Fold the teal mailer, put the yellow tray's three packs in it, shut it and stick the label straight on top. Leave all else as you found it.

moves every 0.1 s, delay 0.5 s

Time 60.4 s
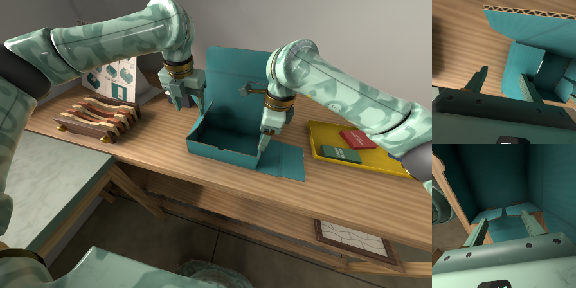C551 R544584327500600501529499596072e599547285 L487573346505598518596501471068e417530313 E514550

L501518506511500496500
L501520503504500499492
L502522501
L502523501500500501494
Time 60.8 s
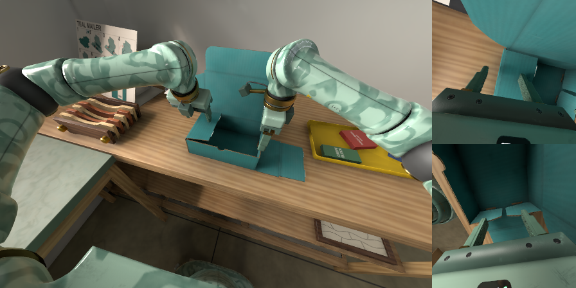C551 R544584327500600501528499596072e599547285 L491581349513589544596500471065e413539312 E514550

L501522501
L499519501499499501486
L497513502
L496505502500500501482
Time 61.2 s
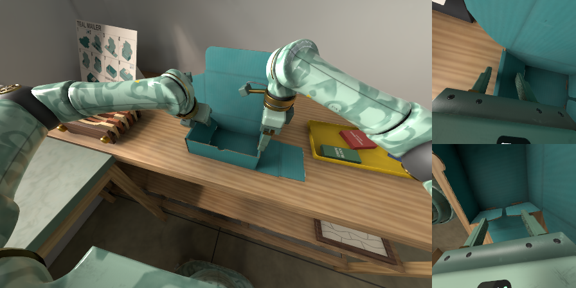C551 R544584327500600501528499596072e599547285 L492588350517583553596499471052e411546310 E514550

L494500503
L491499504500500501490
L492499504500500502490
L494498504500499502490
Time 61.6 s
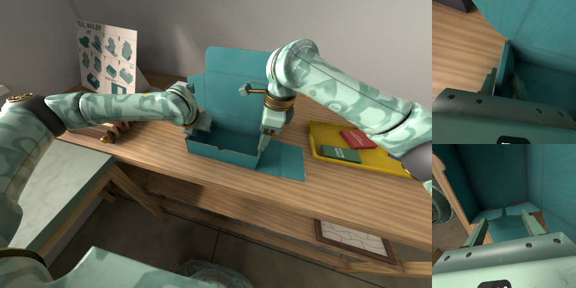C551 R544584327500600501528499596072e599547285 L492595350516583553596500472032e412549310 E514550

L496498503500499502491
L498499502500500502493
R501510501499500500500 L498500502500500501494
L498500502500500501494
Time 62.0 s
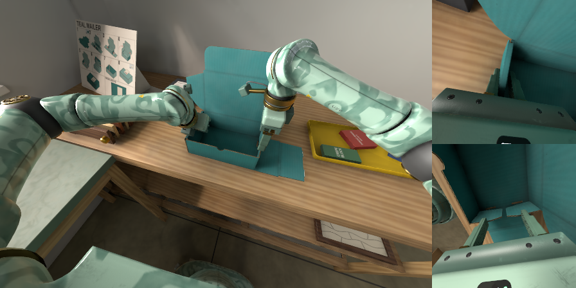C551 R544584328500600501528499596072e599547285 L490595351517583553596499471018e409549309 E514550

L498500502501500501494
hold
L499500502500500500495
L499500502500500500495
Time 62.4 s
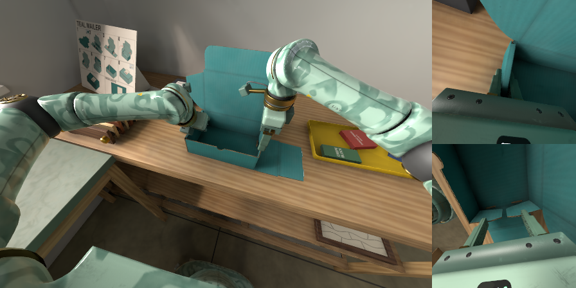C551 R544584327500600501528499596072e599547285 L490594351517583552596499471012e409549309 E514550

L499500502500500500495
hold
hold
L499502501500500499504
L499506501
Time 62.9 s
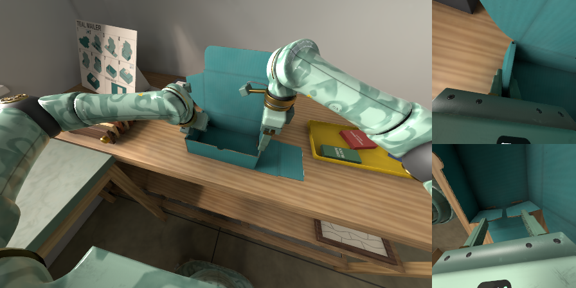C551 R544584328500600501528499596072e599547285 L490594351516583553596500471009e410549309 E514550

R501510500 L500508501500500500500
L500511501
L500515501
L499517501
hold
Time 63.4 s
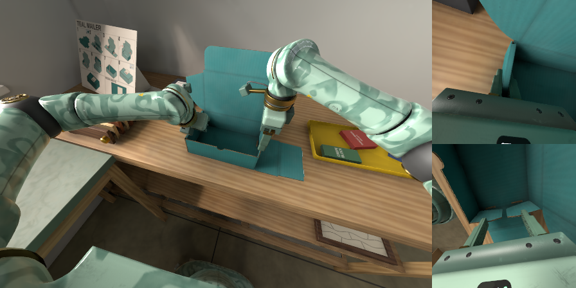C551 R544584328500600501528499596072e599547285 L490595351516583553596500471009e410549309 E514550

L500511501499500500504
L500507502500500500500
L500504502
L500503501
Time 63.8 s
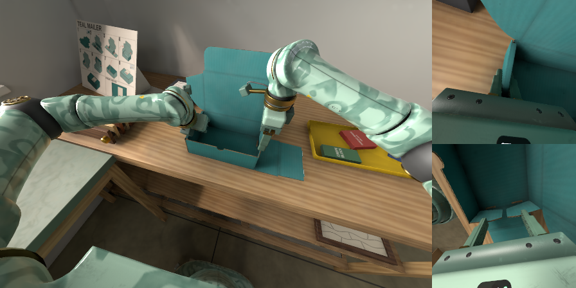C550 R544584328500600501529499596071e599547285 L490597351516583553596500471010e410550309 E514550

hold
hold
R509501497499511500490
R518495494499522500474
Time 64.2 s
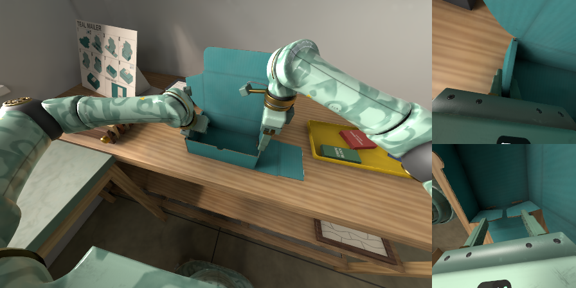C551 R544584328499600501529499596071e599547285 L489597351516583553596500471009e410550309 E514550

R524494492499529500500
R526497490499533500484
R527501489499536500500
R527502489499535500485e523493483
R528503490499535500500e522495482
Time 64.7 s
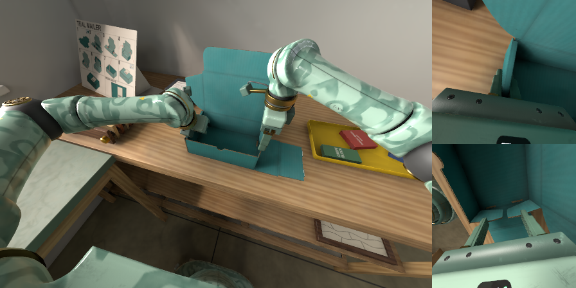C551 R546584326500600500539500592048e603544283 L489597351516583553596500471009e409550308 E514550

R529504490499535500492e522495481
R530507489500536499500e522495479
R531511489500535500495e521498478
R535517490499534500500e521504476
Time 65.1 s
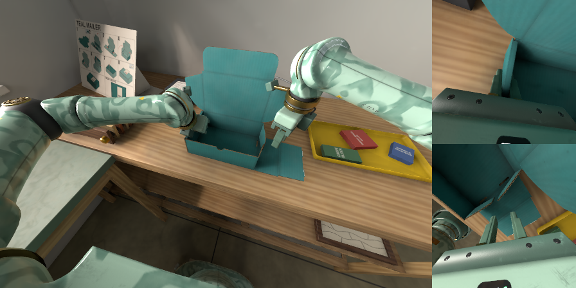C551 R557583322500600500578500563016e613539276 L489597351516583553596500471009e409550308 E514550

R537524491499533500500
R529529494500525500500
R519530496500516500500
R509527498500508500500
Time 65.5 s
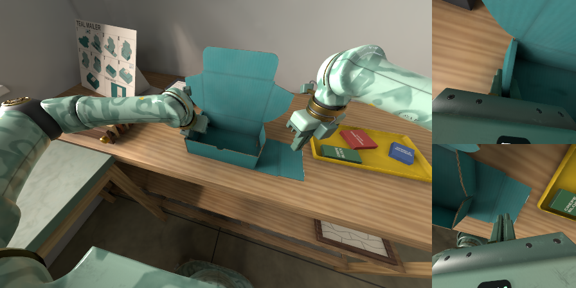C551 R570585317500600501599500516000e623538267 L489597351516583553596500471009e409550308 E514550

R503520499
R500511500
hold
hold
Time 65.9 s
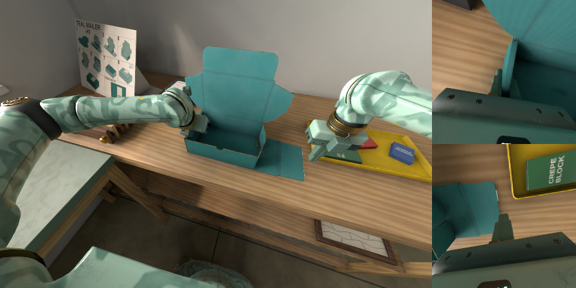C551 R583595314500600500597501474000e629543259 L489597351516583553596500471009e409550308 E514550

R492505502
R486503504
R483503504
R486503504
